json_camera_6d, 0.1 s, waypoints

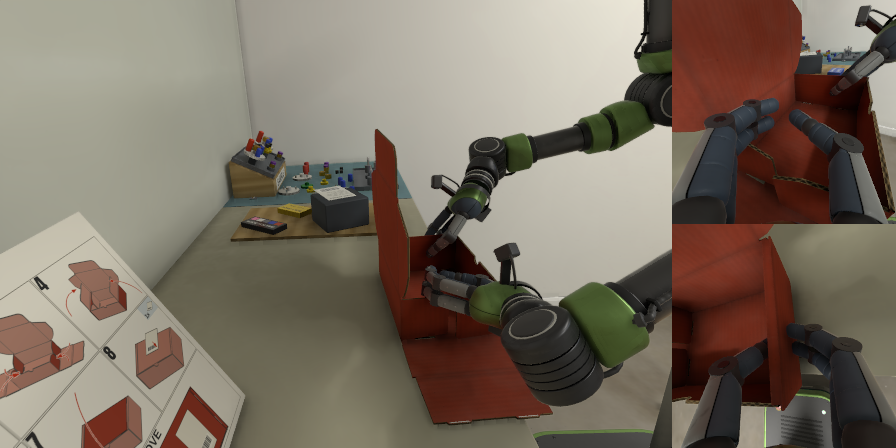R 188 51 829, -59 80 6, -2 -9 100, 5, tips 0 -10 144, 12 10 144, -12 14 145. L 161 84 648, -52 -20 83, 85 -5 52, 13, tips 0 14 145, 12 -14 146, -12 -18 147. Base. Camera 399, -6 -93 -35
{"right": {"position": [0.188, 0.051, 0.829], "rotation": [-0.804, -0.590, -0.069, -0.017, -0.092, 0.996], "gripper": 0.005, "thumb": [0.000, -0.010, 0.144], "index": [0.012, 0.010, 0.144], "middle": [-0.012, 0.014, 0.145]}, "left": {"position": [0.161, 0.084, 0.648], "rotation": [0.057, -0.979, -0.196, 0.853, -0.054, 0.519], "gripper": 0.013, "thumb": [0.000, 0.014, 0.145], "index": [0.012, -0.014, 0.146], "middle": [-0.012, -0.018, 0.147]}, "base": [0.000, 0.000, 0.000]}

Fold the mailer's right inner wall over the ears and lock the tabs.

{"right": {"position": [0.188, 0.057, 0.831], "rotation": [-0.807, -0.588, 0.049, -0.005, 0.090, 0.996], "gripper": 0.000, "thumb": [0.000, 0.004, 0.137], "index": [0.012, 0.004, 0.142], "middle": [-0.012, 0.002, 0.141]}, "left": {"position": [0.162, 0.088, 0.649], "rotation": [0.082, -0.974, -0.213, 0.849, -0.044, 0.526], "gripper": 0.015, "thumb": [0.000, 0.016, 0.145], "index": [0.012, -0.013, 0.146], "middle": [-0.012, -0.016, 0.146]}, "base": [0.000, 0.001, 0.000]}
